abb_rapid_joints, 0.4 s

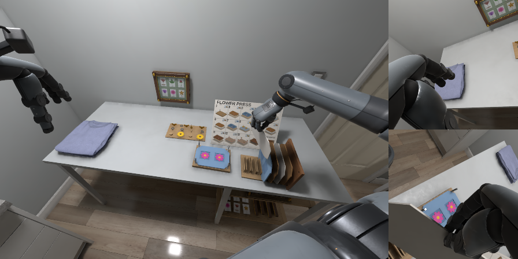R joints -13 92 12 105 110 -73 -71, 459 -485 334, 10 -28 -95, 24 94 -25, 0, tips 16 41 123, 24 55 125, 6 55 124, -13 42 57. L joints 67 74 -29 132 78 -101 68, 497 162 577, 0 0 -100, -100 0 0, 96, tips 17 13 122, 29 -106 123, 6 -107 125, -18 -107 121. Torso joints 814. Base. Head -22 43. Camera 127 -31 773, 67 -27 -69, -37 -93 0
T_ROB_R: MoveAbsJ [-12.8,91.9,12.3,104.9,109.8,-72.6,-71.5], vmax, fine, tool0;
T_ROB_R: g_MoveTo 0.0;
T_ROB_R: Set_thumb [16.3,41.3,123.1];
T_ROB_R: Set_index [24.2,54.8,124.8];
T_ROB_R: Set_middle [5.6,54.6,124.0];
T_ROB_R: Set_ring [-13.5,42.1,56.7];
T_ROB_L: MoveAbsJ [67.3,73.6,-29.1,131.9,78.3,-100.8,67.5], vmax, fine, tool0;
T_ROB_L: g_MoveTo 96.0;
T_ROB_L: Set_thumb [16.9,12.7,121.9];
T_ROB_L: Set_index [29.1,-106.0,123.5];
T_ROB_L: Set_middle [5.6,-106.9,124.6];
T_ROB_L: Set_ring [-18.0,-107.0,121.0];
Set_torso [813.8];
Set_base [0.0,0.0,0.0];
Set_head [-21.9,43.4];

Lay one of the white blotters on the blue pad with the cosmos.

T_ROB_R: MoveAbsJ [-3.9,95.4,0.7,115.0,100.9,-69.3,-72.4], vmax, fine, tool0;
T_ROB_R: Set_thumb [20.5,67.5,110.5];
T_ROB_R: Set_index [23.2,40.7,117.8];
T_ROB_R: Set_middle [5.6,43.0,117.5];
T_ROB_R: Set_ring [-13.4,42.2,56.6];
T_ROB_L: MoveAbsJ [67.4,73.6,-29.1,131.8,78.3,-100.8,67.5], vmax, fine, tool0;
